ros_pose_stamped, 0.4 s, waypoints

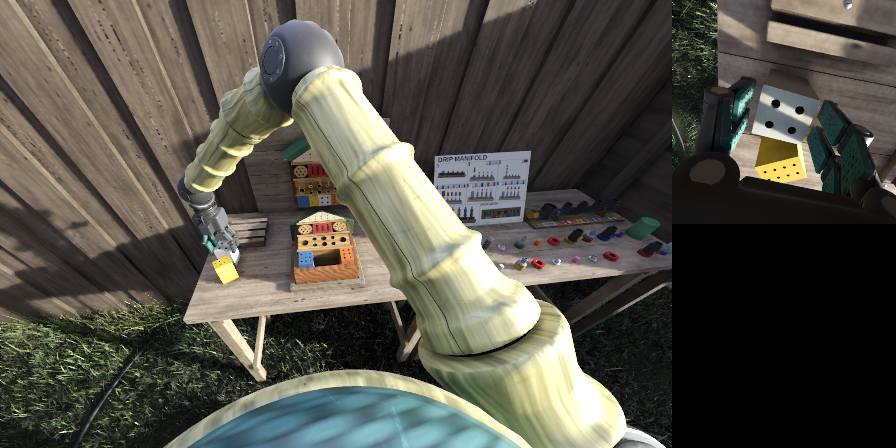R 750 211 89, -1 0 -100, -25 -97 1, 66. Base. Camera 131 -22 669, 72 -20 -67, -27 -96 0
pose: {position: {x: 0.7501, y: 0.2112, z: 0.0891}, orientation: {x: 0.992, y: -0.126, z: -0.005, w: 0.002}}
gripper: {position: 0.0664}
base: {forward: 0.0000, left: 0.0000, turn_left: 0.000}

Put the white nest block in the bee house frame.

pose: {position: {x: 0.7504, y: 0.2110, z: 0.0892}, orientation: {x: 0.993, y: -0.119, z: -0.004, w: 0.005}}
gripper: {position: 0.0394}
base: {forward: 0.0004, left: 0.0000, turn_left: 0.000}
